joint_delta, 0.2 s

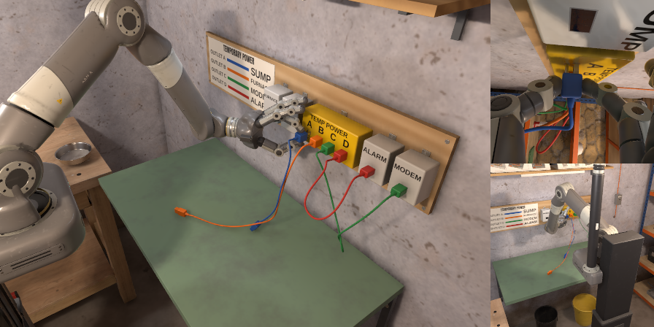R joints -25 53 -9 101 98 -88 1, 762 -43 361, 67 -74 0, 2 2 100, 19, tips 0 -23 176, 30 94 177, 0 19 177, -30 94 177. Torso joints 984. Camera 150 -733 887, 44 70 -57, 84 -54 -1

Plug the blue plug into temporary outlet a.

R504503500491496504494485t500516494i500500500m500474487r500500500
